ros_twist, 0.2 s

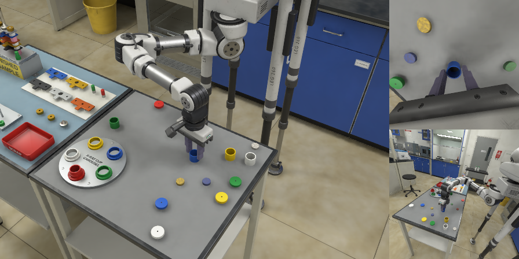R 638 107 32, 0 1 -100, -18 -98 -1, 37. Base. Camera 1393 579 972, -62 -39 -69, -53 85 0

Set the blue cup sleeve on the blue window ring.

twist: {linear: {x: 0.000, y: 0.000, z: 0.000}, angular: {x: 0.00, y: 0.00, z: 0.00}}
gripper: {position: 0.029}
cmd_vel: {linear: {x: 0.000, y: 0.000}, angular: {z: 0.00}}
